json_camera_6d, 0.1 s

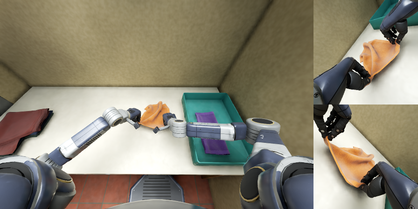R 60 131 711, -1 55 84, -21 -82 53, 0, tips 16 33 125, 21 49 125, 5 48 126, -13 47 122, -28 49 109. L -126 109 689, 0 62 79, -47 69 -54, 0, tips 15 -41 124, 22 -51 126, 6 -50 126, -13 -47 122, -28 -49 110. Base. Head 0 52. Camera 694, 0 -62 -79
{"right": {"position": [0.060, 0.131, 0.711], "rotation": [-0.977, 0.172, -0.126, -0.213, -0.818, 0.534], "gripper": 0.000, "thumb": [0.016, 0.033, 0.125], "index": [0.021, 0.049, 0.125], "middle": [0.005, 0.048, 0.126], "ring": [-0.013, 0.047, 0.122], "little": [-0.028, 0.049, 0.109]}, "left": {"position": [-0.126, 0.109, 0.689], "rotation": [0.881, 0.371, -0.294, -0.473, 0.692, -0.545], "gripper": 0.000, "thumb": [0.015, -0.041, 0.124], "index": [0.022, -0.051, 0.126], "middle": [0.006, -0.050, 0.126], "ring": [-0.013, -0.047, 0.122], "little": [-0.028, -0.049, 0.110]}, "base": [0.000, 0.000, 0.000], "head": [0.001, 0.902]}

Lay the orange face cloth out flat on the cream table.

{"right": {"position": [0.065, 0.125, 0.705], "rotation": [-0.971, 0.186, -0.148, -0.237, -0.799, 0.552], "gripper": 0.000, "thumb": [0.020, 0.073, 0.104], "index": [0.018, 0.026, 0.113], "middle": [0.005, 0.036, 0.119], "ring": [-0.013, 0.048, 0.122], "little": [-0.028, 0.049, 0.109]}, "left": {"position": [-0.126, 0.110, 0.690], "rotation": [0.881, 0.371, -0.295, -0.474, 0.692, -0.544], "gripper": 0.000, "thumb": [0.021, -0.078, 0.103], "index": [0.018, -0.028, 0.114], "middle": [0.005, -0.037, 0.119], "ring": [-0.013, -0.047, 0.122], "little": [-0.028, -0.049, 0.110]}, "base": [0.000, 0.000, 0.000], "head": [0.001, 0.902]}
